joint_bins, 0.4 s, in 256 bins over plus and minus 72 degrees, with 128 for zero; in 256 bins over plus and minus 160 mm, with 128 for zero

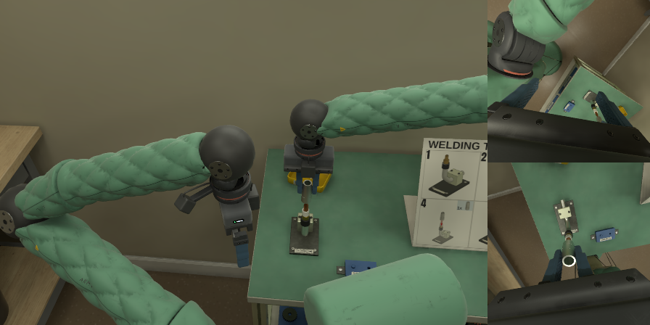R joints 135 17 -102 113 -50 77 -93, 514 130 237, 0 0 -100, 0 -100 0, 24. L joints 126 62 -57 139 154 -112 -155, 263 259 360, 0 0 -100, 94 33 0, 110. Torso joints 472. Camera -254 135 1038, 72 14 -68, 13 -99 -6

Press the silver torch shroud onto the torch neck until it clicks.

126 127 125 131 124 123 130 0 128 128 128 128 128 128 128 254 128
